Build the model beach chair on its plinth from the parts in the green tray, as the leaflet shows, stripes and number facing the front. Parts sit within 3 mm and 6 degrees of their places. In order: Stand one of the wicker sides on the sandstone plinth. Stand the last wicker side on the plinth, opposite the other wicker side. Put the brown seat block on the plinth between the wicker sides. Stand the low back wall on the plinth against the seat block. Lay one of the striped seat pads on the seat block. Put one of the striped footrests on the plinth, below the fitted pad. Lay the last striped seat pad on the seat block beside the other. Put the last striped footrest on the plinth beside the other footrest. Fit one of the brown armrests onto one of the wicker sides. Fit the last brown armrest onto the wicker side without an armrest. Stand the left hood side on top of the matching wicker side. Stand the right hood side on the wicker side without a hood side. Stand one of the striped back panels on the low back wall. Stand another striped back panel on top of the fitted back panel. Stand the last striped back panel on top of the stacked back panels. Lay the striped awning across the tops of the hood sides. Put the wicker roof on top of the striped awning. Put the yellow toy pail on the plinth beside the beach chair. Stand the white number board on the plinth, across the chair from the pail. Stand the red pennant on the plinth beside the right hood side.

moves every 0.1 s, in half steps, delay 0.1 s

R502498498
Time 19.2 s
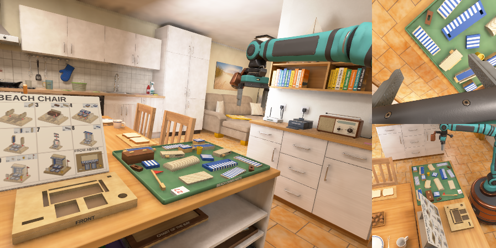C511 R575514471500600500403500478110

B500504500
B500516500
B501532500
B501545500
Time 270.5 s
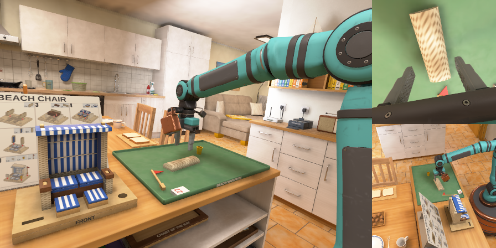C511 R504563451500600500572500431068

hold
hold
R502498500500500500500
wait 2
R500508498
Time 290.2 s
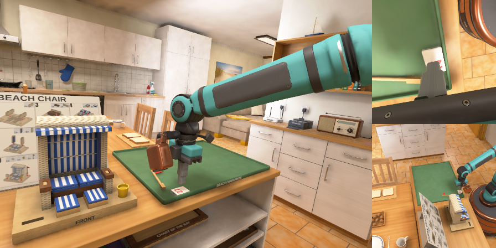C511 R504573393500600500563500422000

R500512498
R499526496
R497534494
R499530494
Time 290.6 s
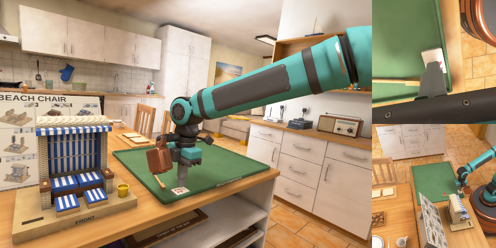C511 R504576393500600500563500422000

R499520494
R501510496
R500504500
R501502504
R502502510
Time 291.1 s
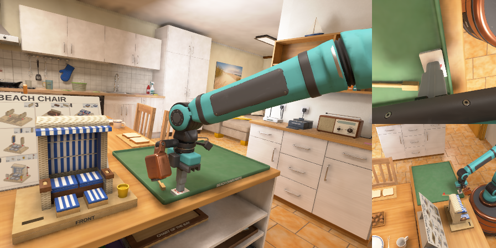C511 R503579393500600500563500422000

R503502514
R504502520
R504502522
R505502526
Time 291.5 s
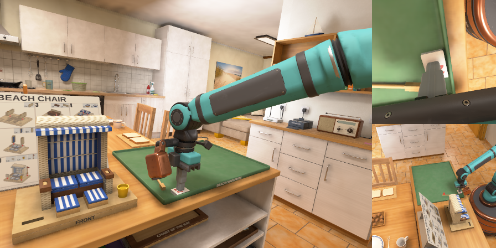C511 R504579395500600500563500422000

R505502526
R505502526
R505502526
R505502526
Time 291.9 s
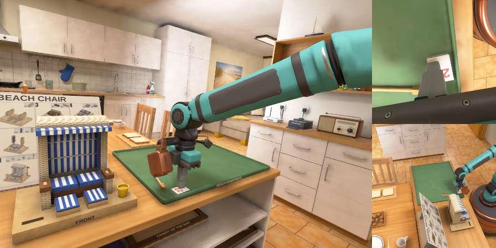C511 R504579399500600499563500422000

R504502524
R504502520
R503502516
R502502512
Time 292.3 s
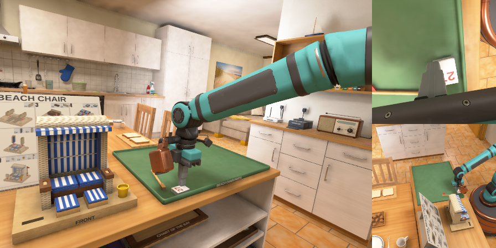C511 R504579402500600499563500422000

R501500508
R503486506502500500500
R502470502505500495500
R499452494515500483500
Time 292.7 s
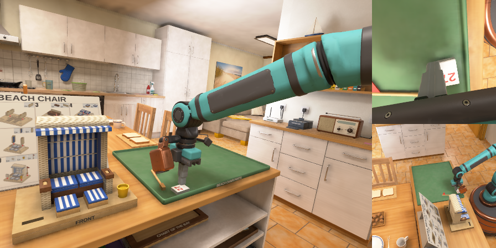C511 R505578404500600500563500422000

R496446489527500469500
R491456485537500456500
R491472485539500450540
R492488487535500457540
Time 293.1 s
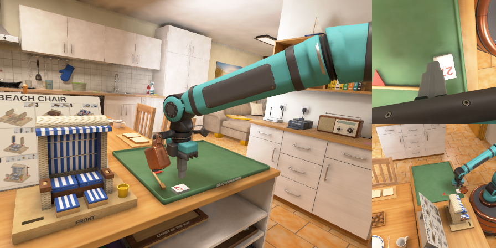C511 R504571402517598514563500422000

R494500491527500469540
R499504494
hold
hold
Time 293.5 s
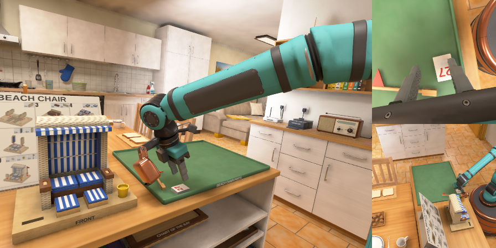C511 R503571401533590527563500422046

hold
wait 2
R501492496495500505460
R503490493488500514460
R506490487479500528460
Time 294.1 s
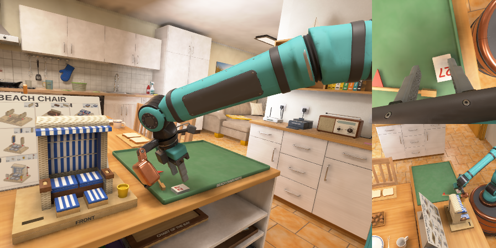C511 R503571401533591526563500422034

R507494482469498538477
R506500480465498543500
R505506483467498543500
R504512487474498535500
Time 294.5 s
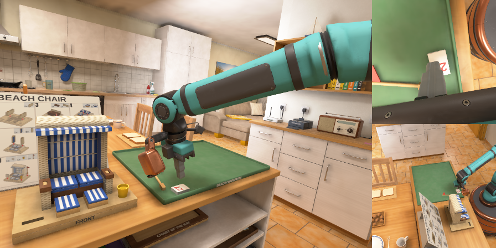C511 R503571398514598511563499423000

R502514489482500526500
R501510494490500514500
hold
R502500498498500502500
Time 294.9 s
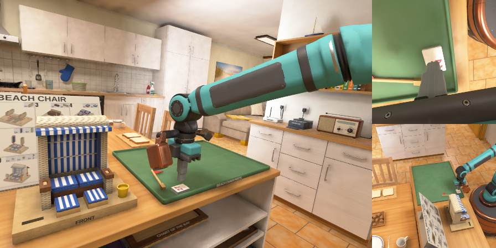C511 R503573397500600501564501423000

hold
hold
hold
R502512498
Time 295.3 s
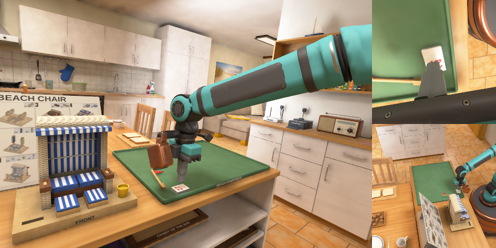C511 R504573397500600500564500423000

R501524496500498500500
R499532496
R499530496
R500522498500498500500
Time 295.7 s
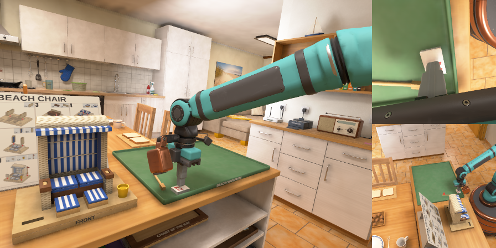C511 R503578397500600500564500423000

hold
R502504502
R503502506
R502502510
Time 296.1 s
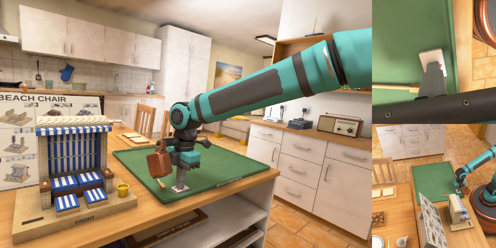C511 R503579397500600500565500424000

R503502516
R504502520
R502502524
R504502522
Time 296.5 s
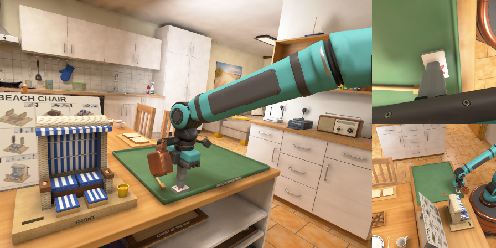C511 R504579399500600500565500424000

R504502520
R503502514
R502500510
R501488506
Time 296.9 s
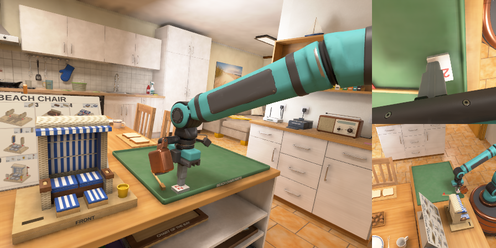C511 R504579402500600500565500424000

R500472502504500497500
R499454496512500488500
R496446491522500476500
R493454487532500463500
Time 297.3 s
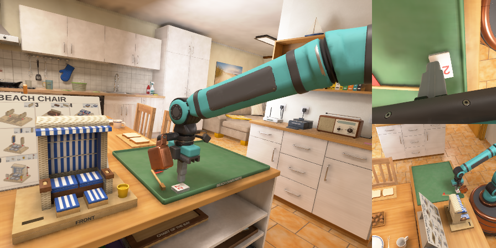C511 R503574402505600505565500424000

R491470485535500459540
R493490487532500463540
R494502491523500473540
R499506494513500485540
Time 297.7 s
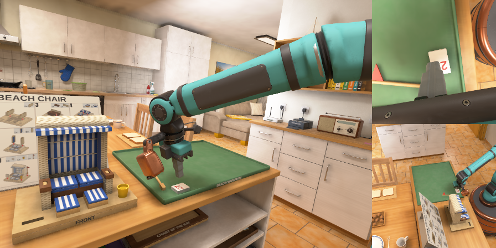C511 R502571400525594522565500424000

R500502498507500493540
R502498498502500498540
R502498498500500500529
R502498500500500500500
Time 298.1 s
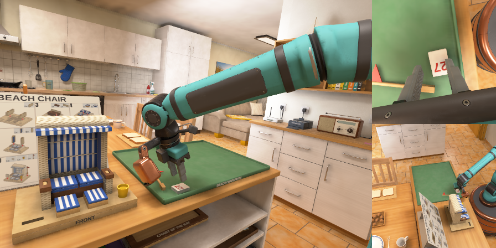C511 R502571400528593524565500424046

hold
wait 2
R507506495
R512516490500502500500
R514530487
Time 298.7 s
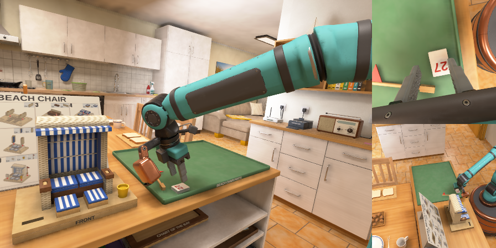C511 R502572400529593524565500424046

R510538490
R507538495
R504530497
R504518497
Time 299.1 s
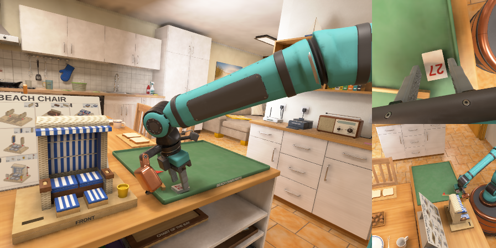C511 R503578399529593524564500423046

R502508500500500500460
R502502500500500500460
R502500500500500500465
hold
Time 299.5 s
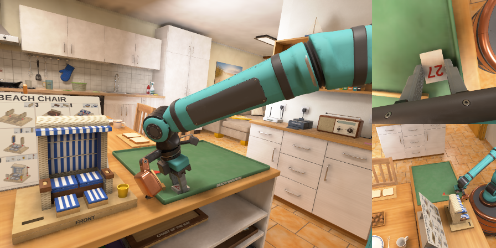C511 R504580398529593524564500423035

R502496500
R502484500
R501468496500502502500
R490450481506508509500
R478438461514516518500
R453434434525530534500
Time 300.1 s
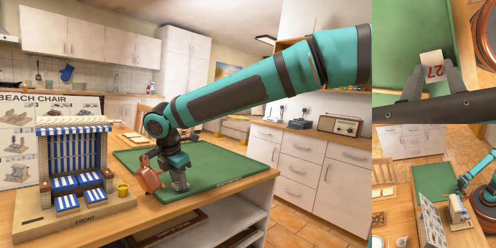C511 R503575397527593525562503422035

R430436409534544551500
R409444395537552566500
R396452389536556575500
R390460391533556579500
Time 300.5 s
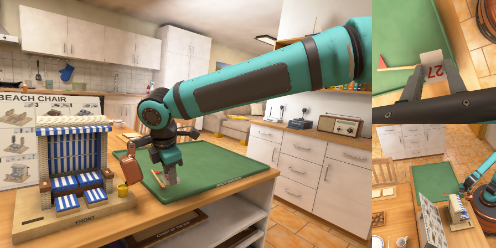C511 R491565384510592538538532413035

R385466396529554580500
R382472402524552583500
R379476409520548584500
R378480415516546586500
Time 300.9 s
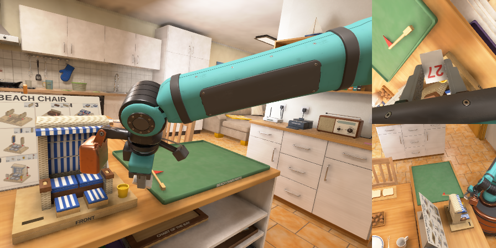C511 R473560368485583553491553415035

R377482419512542587500
R374486424508538588500
R373488428506534586500
R374494436504530585500
